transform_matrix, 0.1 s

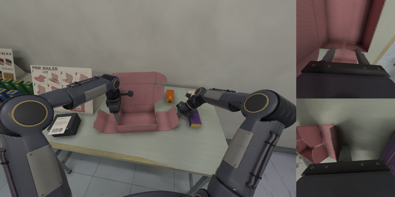R 518 -245 16, 3 55 -83, -6 -83 -55, 0. L 538 101 83, 1 -1 -100, -100 6 -1, 67. Base. Camera 55 -12 611, 75 -10 -66, -13 -99 0
right matrix: 0.998 -0.059 0.034 0.518 -0.068 -0.831 0.553 -0.245 -0.004 -0.554 -0.833 0.016; gripper: 0.000
left matrix: -0.062 -0.998 0.005 0.538 -0.998 0.061 -0.012 0.101 0.012 -0.006 -1.000 0.083; gripper: 0.067
base: 0.000 0.000 0.000

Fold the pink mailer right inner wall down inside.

right matrix: 0.998 -0.054 0.040 0.520 -0.067 -0.791 0.607 -0.230 -0.001 -0.609 -0.793 0.015
left matrix: -0.062 -0.998 -0.004 0.539 -0.998 0.062 -0.011 0.102 0.011 0.003 -1.000 0.075; gripper: 0.068
